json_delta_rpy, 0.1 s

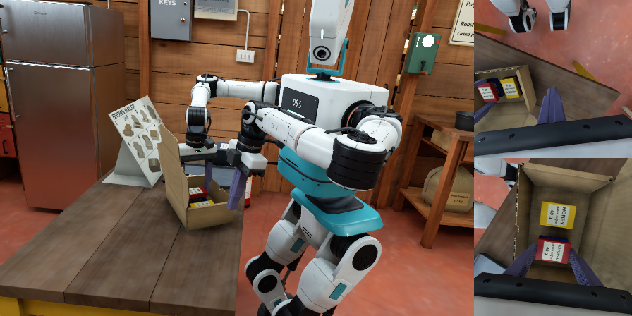R 424 -125 48, -1 0 -100, 99 10 -1, 77. L 381 121 121, 15 -9 -98, -10 99 -10, 0. Base. Camera 681 860 541, -36 -87 -34, -93 35 8

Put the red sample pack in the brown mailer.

{"right": {"position": {"x": 0.2, "y": -0.4, "z": -3.7}, "rotation": {"roll": -0.1, "pitch": 0.1, "yaw": 0.1}, "grip": 0.53}}
